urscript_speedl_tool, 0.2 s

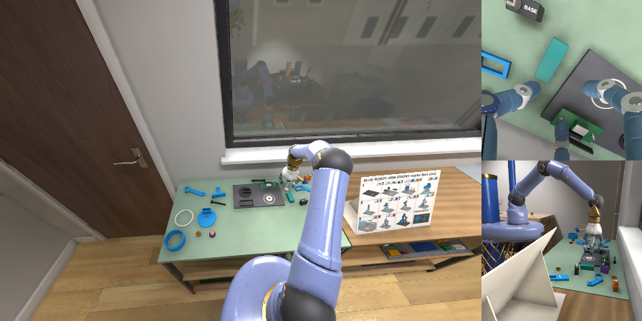R 266 725 594, 0 100 0, -99 0 -13, 55, tips 0 -36 147, 31 18 147, -31 18 147. Base. Camera 1623, 0 66 75, 100 0 0

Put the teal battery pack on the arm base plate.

speedl(in_tool([0.047, -0.065, 0.040, -0.08, -0.03, -0.04]), a=5)
rq_move(156)
set_thumb([0.000, 0.000, 0.000])
set_index([0.000, 0.000, 0.000])
set_middle([0.000, 0.000, 0.000])
set_base([0.000, 0.000, 0.00])
